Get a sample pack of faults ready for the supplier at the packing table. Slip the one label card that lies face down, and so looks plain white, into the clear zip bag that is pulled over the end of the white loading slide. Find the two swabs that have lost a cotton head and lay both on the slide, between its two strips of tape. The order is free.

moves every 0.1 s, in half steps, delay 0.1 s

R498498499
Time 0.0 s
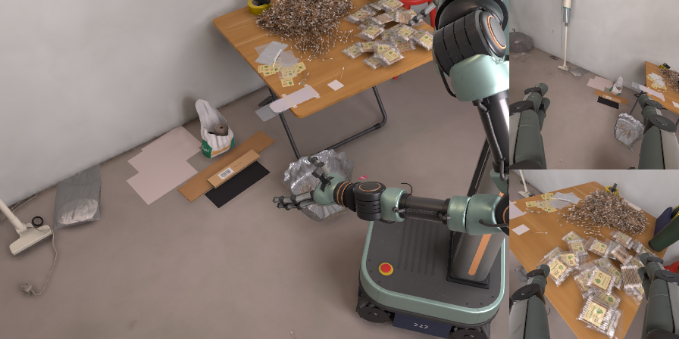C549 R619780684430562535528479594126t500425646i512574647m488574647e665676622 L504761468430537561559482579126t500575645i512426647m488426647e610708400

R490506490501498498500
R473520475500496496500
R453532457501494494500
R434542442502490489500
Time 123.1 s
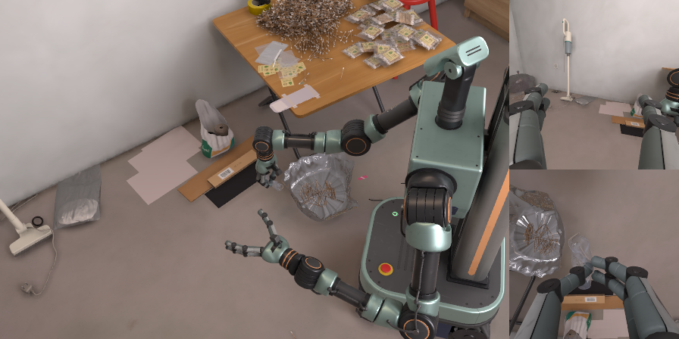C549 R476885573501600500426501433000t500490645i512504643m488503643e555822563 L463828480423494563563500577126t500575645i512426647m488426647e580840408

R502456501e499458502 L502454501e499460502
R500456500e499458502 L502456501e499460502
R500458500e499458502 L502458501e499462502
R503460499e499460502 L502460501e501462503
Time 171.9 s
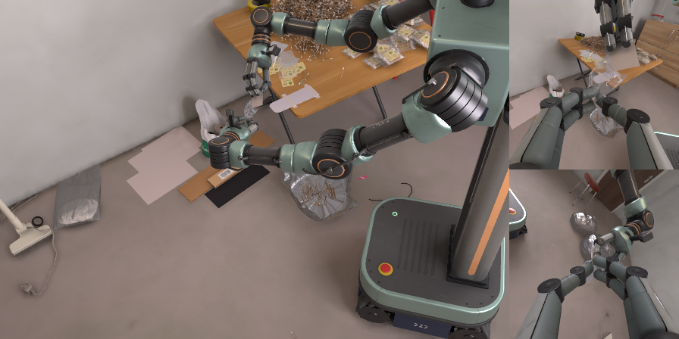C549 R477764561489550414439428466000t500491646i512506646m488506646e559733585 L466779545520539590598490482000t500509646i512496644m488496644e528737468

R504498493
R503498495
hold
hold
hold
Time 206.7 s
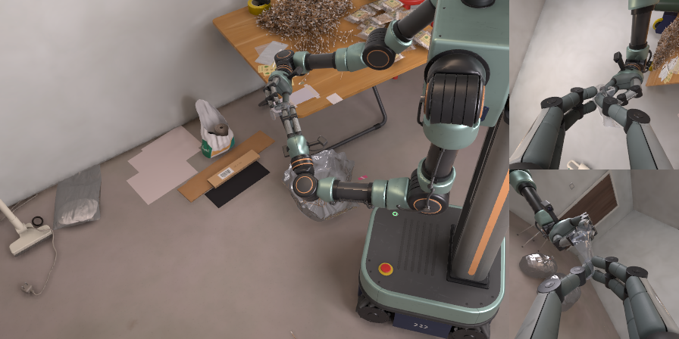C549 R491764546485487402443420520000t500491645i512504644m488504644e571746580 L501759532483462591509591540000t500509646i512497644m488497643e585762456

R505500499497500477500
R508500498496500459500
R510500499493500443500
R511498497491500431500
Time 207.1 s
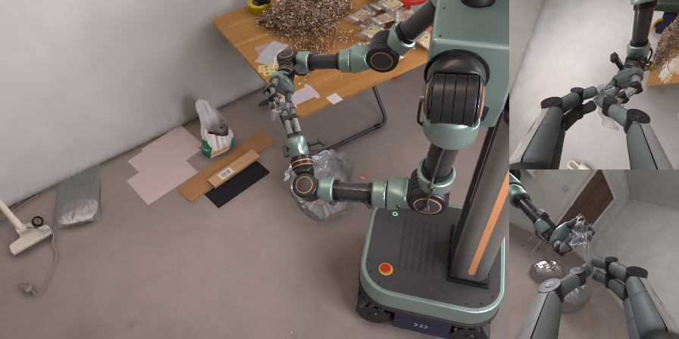C549 R492764546482489402426436521000t500491645i512504644m488504644e574748579 L501759532483462591509591540000t500509646i512497644m488497643e585762456

R512500495491500423500
R512500495489500418500
R511500497489500418500
R509498496490500425500
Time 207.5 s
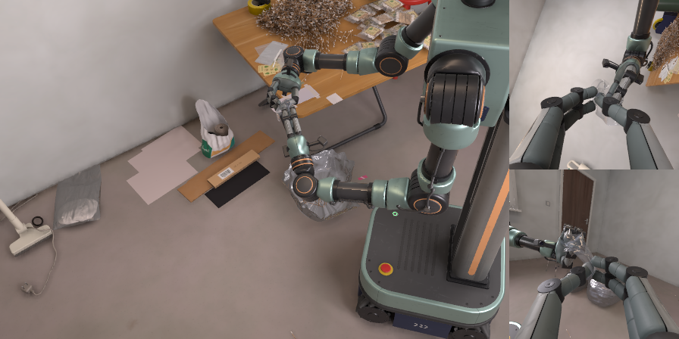C549 R494765546477495403404488523000t500491645i512504644m488504644e581752578 L501759532483462591509591540000t500509646i512497643m488497644e585762456

R509498496493500436500
R508500498496500451500
R505500499496500467500
R503498499497500485500
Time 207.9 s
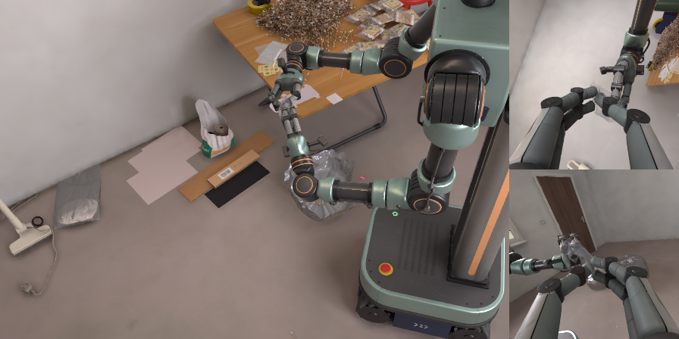C549 R495765545476502403407527523000t500491645i512504644m488504644e584754577 L501759532483462591509591540000t500509646i512497643m488497644e585762456

hold
hold
Rt500493500i500511503m500511503
Ri500512503m500512503
hold
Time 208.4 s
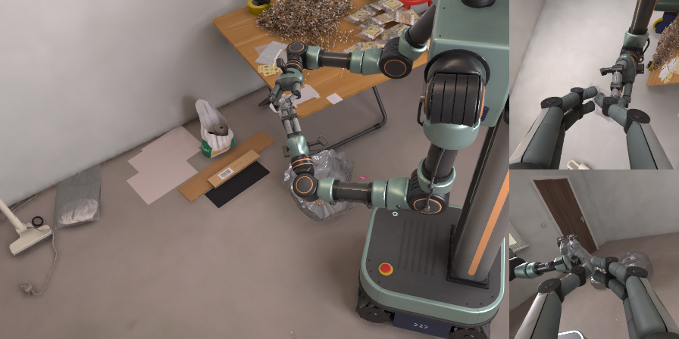C549 R495765545476502403409534523000t500491645i512504644m488504644e584754577 L501759532483462591509591540000t500509646i512497643m488497644e585762456

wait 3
Rm500501500
hold
hold
R503498511
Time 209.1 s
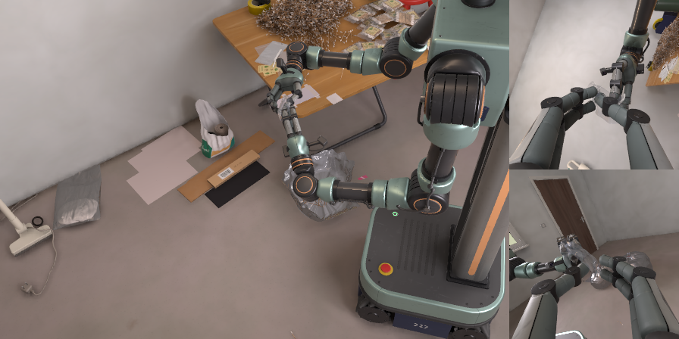C549 R495765545476502403409534523014t500484645i512516646m488516647e584754578 L501759532483462591509591540000t500509646i512497643m488497644e585762456

R508498523501500498500
R510498531
R511498534501500503500
R507496532508500514500 L500502500497498501500
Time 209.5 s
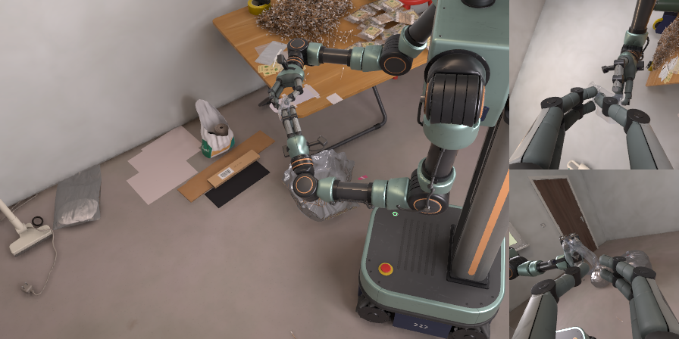C549 R496765550476503403409534523014t500484645i512516646m488516647e585753580 L501759532483462591509591540000t500509646i512497643m488497644e585762456

R503498527521500528500 L495508501495496504500
R495500525536502553500 L489516503493492508500
R488504521548504574500 L484522504491490508500
R483510518551504580500 L480528507487488511500
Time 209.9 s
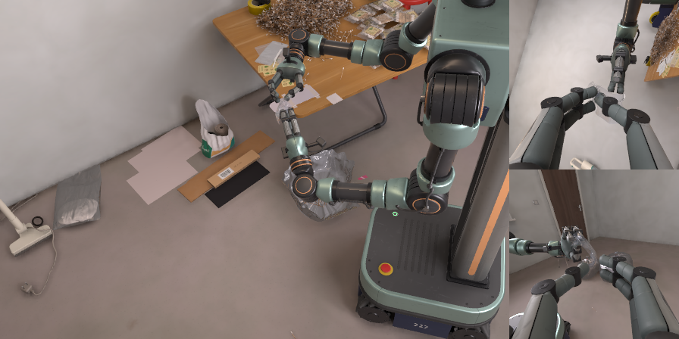C549 R496766557473514405404501527014t500484645i512516646m488516647e586753585 L499762532480465592504593537000t500509646i512497643m488497644e584762456

R478516515548504576500 L477532508485486514500
R472526512537502568500 L474538508484484516500
R473534507525500556500 L473540510483482518500
R475536504520502549500 L472540512481480517500
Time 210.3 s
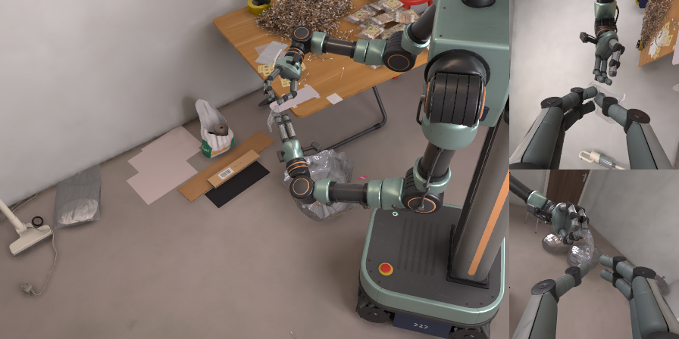C549 R490771560460523411420444521014t500484645i512516646m488516647e588754585 L493770534473473593491596525000t500509646i512497643m488497644e581762457

R478536501518504545500 L472538512482482515500
R481536501517504539500 L475538511484484516500
R484532500513504533500 L476534509485484514500
R487528499507502527500 L479530509486484513500
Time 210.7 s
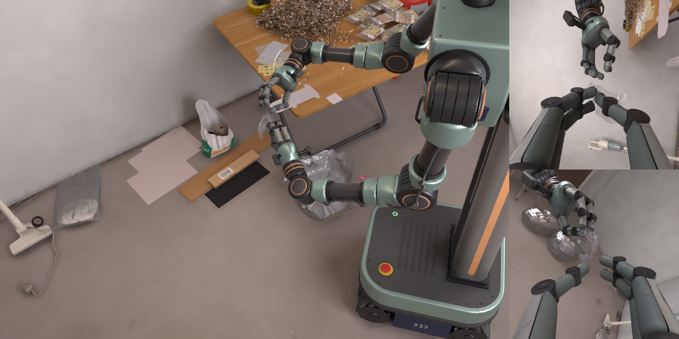C549 R485779561451520415442420514014t500484645i512516646m488516647e587754583 L487779537464481591477597511000t500509646i512497643m488497644e578762459

R488524500504502521500 L484524507490488510500
R490518501501500514500 L488516505492492507500
R495512501 L494510503494494506500
R498504499 L497504501
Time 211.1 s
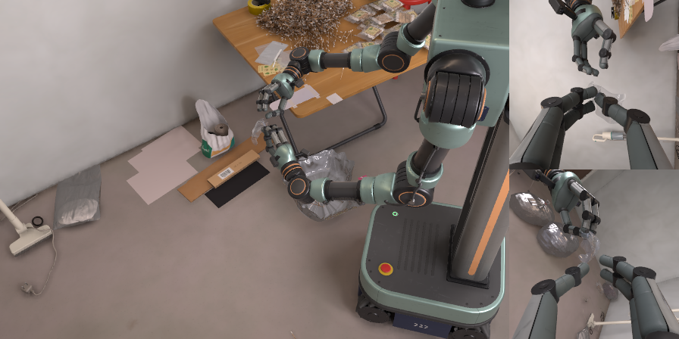C549 R482784561449514415454412513014t500484645i512516646m488516647e584752583 L483784538458486590470595501000t500509646i512497643m488497644e577761461

R501500498
R501498498499500502500
hold
hold
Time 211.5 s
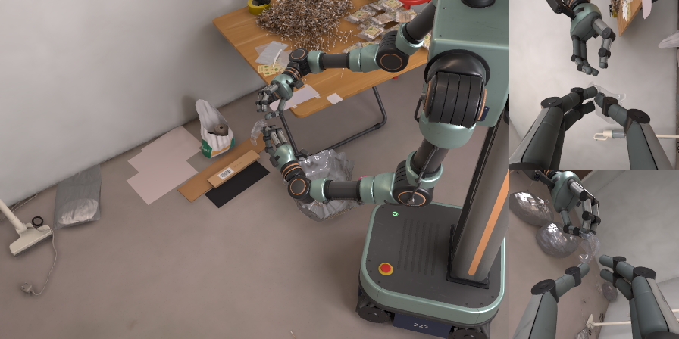C549 R482785561448513415455412514014t500484645i512516646m488516647e582752583 L482784538457486589469595500000t500509646i512497643m488497644e576761461

R502496497505500496500
R502492492508500491500
R503490486511502485500
R505486480514502480500
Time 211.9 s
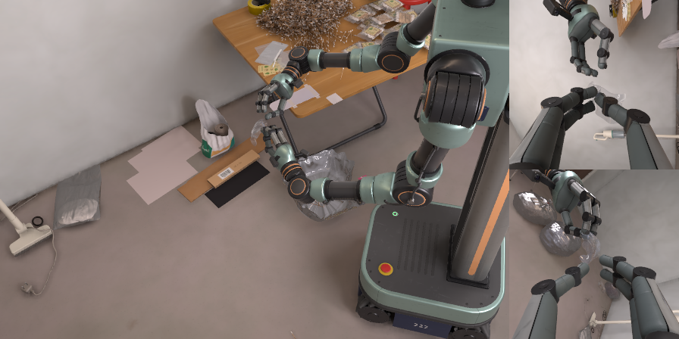C549 R482784560449519416451414510014t500484645i512516646m488516647e583752582 L482784538457486589469595500000t500509646i512497643m488497644e576761461

R505482475516502477500
R503480474518504473500
R504482472519504472500
R504482472519504472500
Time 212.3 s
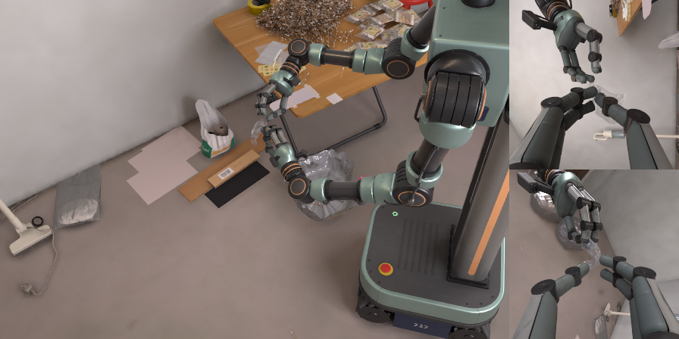C549 R483781555452539421436423501014t500484645i512516646m488516647e586755578 L483784538457486589469595500000t500509646i512497643m488497644e576761461

R503482474518504473500
R503484479516502477500
R503488486512502484500
R502492492506502490500
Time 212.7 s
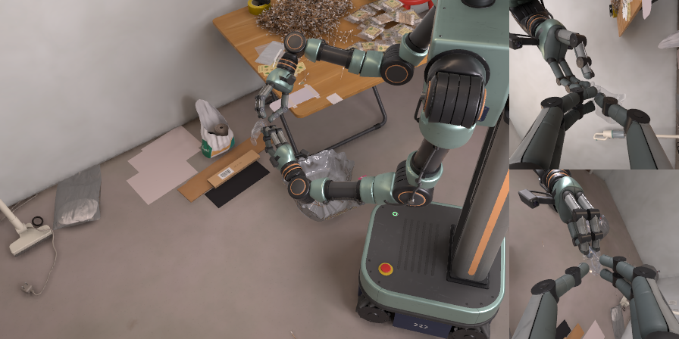C549 R483779550459556428423436494014t500484645i512516646m488516647e584755571 L482784538457486589469595500000t500509646i512497643m488497644e576761461

R503496495503500495500
R501496498501500498500
hold
hold
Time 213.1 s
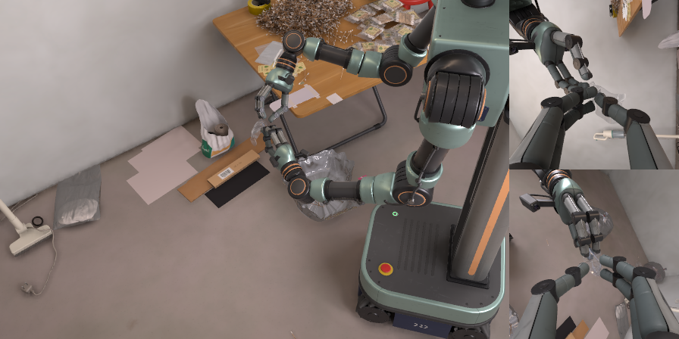C549 R484778550461559430421440493014t500484645i512516646m488516647e583754569 L482784538457486589469595500000t500509646i512497643m488497644e576761461

R495500493
R491502488500498500500
R488502489
R489502491
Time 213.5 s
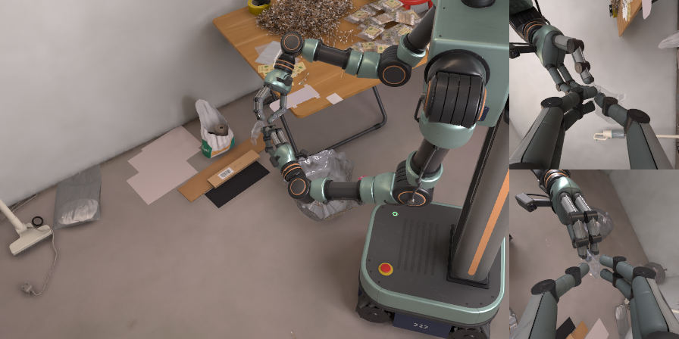C549 R482779548461559429421440493014t500484645i512516646m488516647e581754568 L483784538457486589469595500000t500509646i512497643m488497644e576761461

R492502493
R495502497
R494500503
R494498506
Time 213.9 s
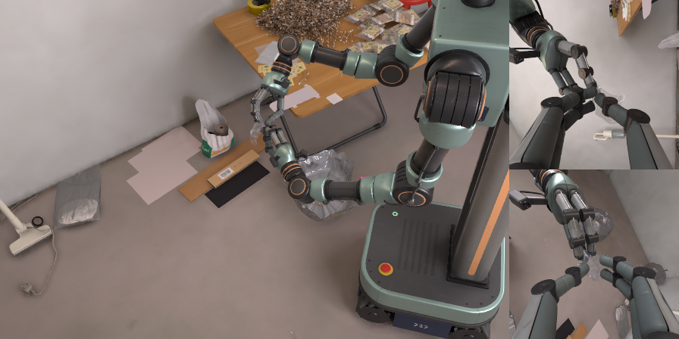C549 R480780547461559429421440493014t500484645i512516646m488516647e579753568 L483784538457486589469595500000t500509646i512497643m488497644e576761461

R495498509
R497498510
R499500506
R500500504
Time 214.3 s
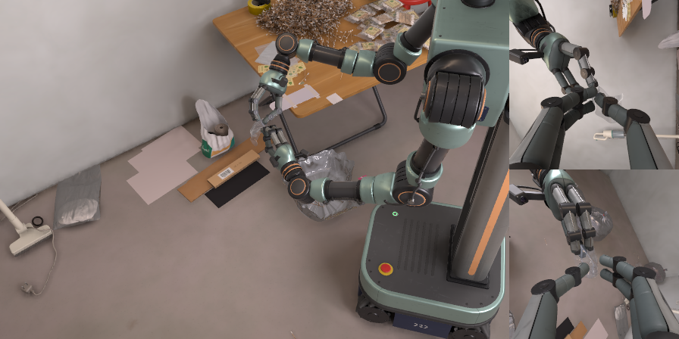C549 R479780549461559429421440493014t500484645i512516646m488516647e578752569 L482784538457486589469595500000t500509646i512497643m488497644e576761461

hold
hold
hold
R500498504499502502500
R499498509
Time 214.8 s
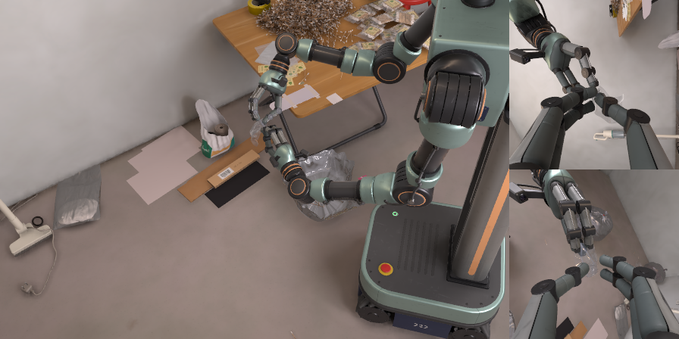C549 R479780549461559429421440493014t500484645i512516646m488516647e578752570 L482784538457486589469595500000t500509646i512497643m488497644e576761461

R501500510
R504498509
R509496508
R516494509
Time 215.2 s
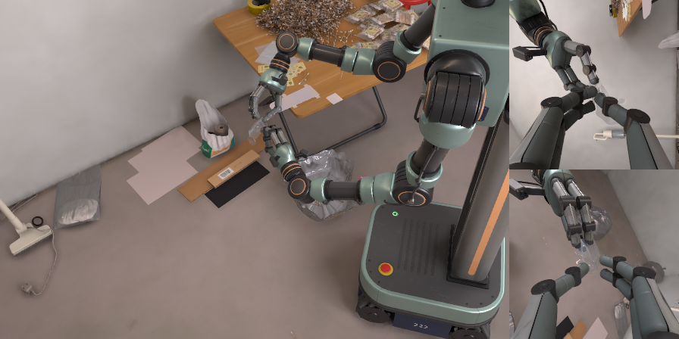C549 R479780552460559429421439494015t500484645i512516646m488516647e578752571 L482784538457486589469595500000t500509646i512497644m488497644e576761461

R518494513
R519494515
R511498513497500505500
R505502507493500512500
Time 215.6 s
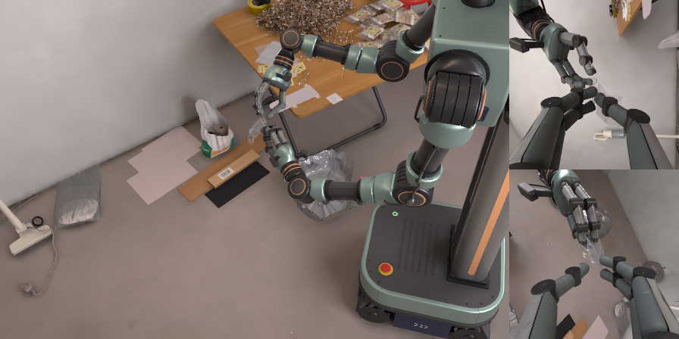C549 R482779555460559429421439494014t500484645i512516646m488516647e581753573 L483784538457486589469595500000t500509646i512497644m488497644e576761461

R503508506491500520500
R502512508487502527500
R503514511484502532500
R504514514483502534500
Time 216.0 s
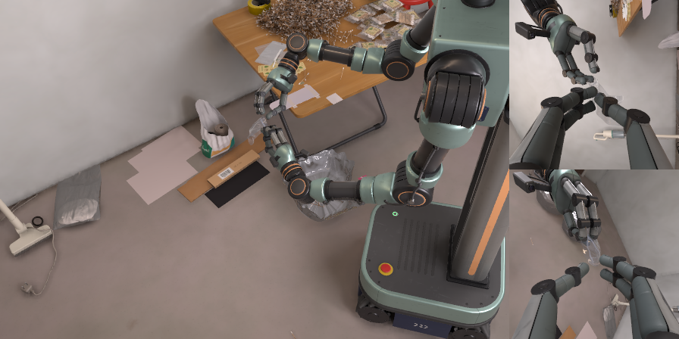C549 R482781556451545425432426500015t500484645i512516646m488516647e586755576 L483784538457486589469595500000t500509646i512497644m488497644e576761461

R502512513484502532500
R501514510485502530500
R500510507489502524500
R501504505493502517500
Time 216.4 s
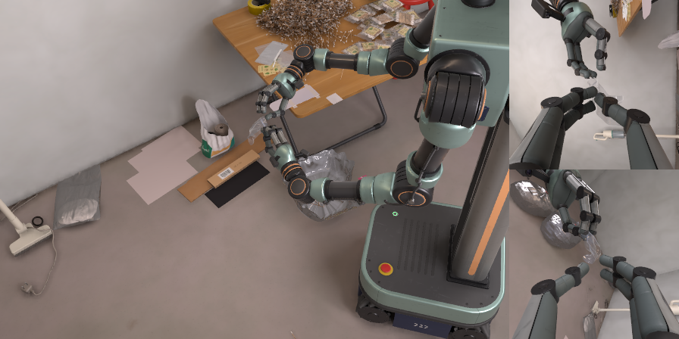C549 R482784559442523422451414511015t500484645i512516646m488516647e589756579 L483784538457486589469595500000t500509646i512497644m488497644e576761461

R501500503
R502498501499500502500
R501498498
R501498498
R503502499501500498500
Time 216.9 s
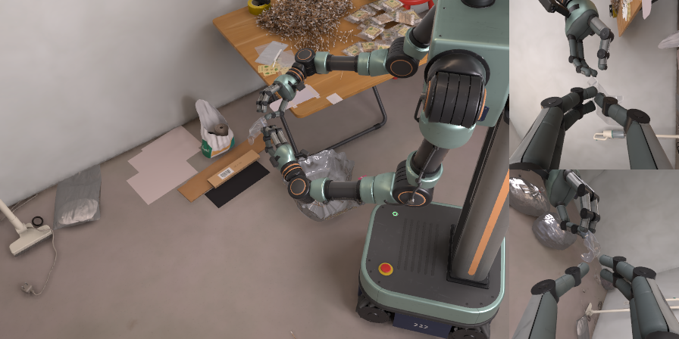C549 R482784560441518421456411514015t500484645i512516646m488516647e589756580 L483784538457486589469595500000t500509646i512497644m488497644e576761461

R507520500508504486500
R516540500517510471500
R520554509524520458500
R524564523529530454500
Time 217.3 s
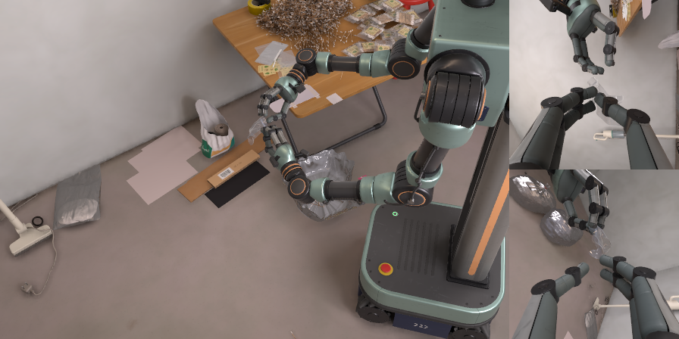C549 R483789560441529425446416510015t500484645i512516646m488516647e592757578 L482784538457486589469595500000t500509646i512497644m488497644e576761461

R525560540529540457500
R529548554531548462500
R533538567530554469500
R534530577528560475500
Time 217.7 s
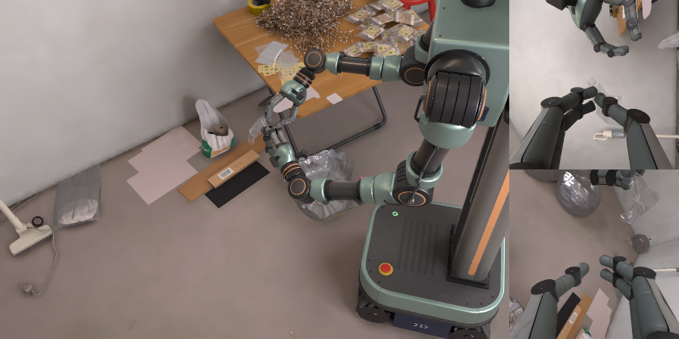C549 R488803569438562452426434512015t500484645i512516646m488516647e600760573 L483784538457486589469595500000t500509646i512497644m488497644e576761461

R540522583527562481500
R546514584526564487500
R552508585527564493500
R558502584529562498500
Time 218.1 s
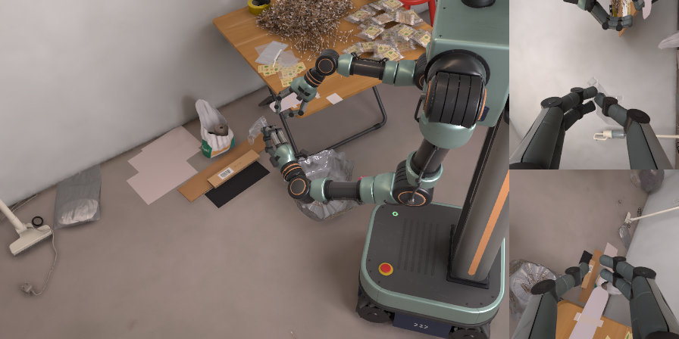C549 R496809588436577496427441534015t500484645i512516646m488516647e610762568 L483784538457486589469595500000t500509646i512497644m488497644e576761461

R564500581528560504500
R569498572527554509500
R574500563529550510500
R575502554529546510500
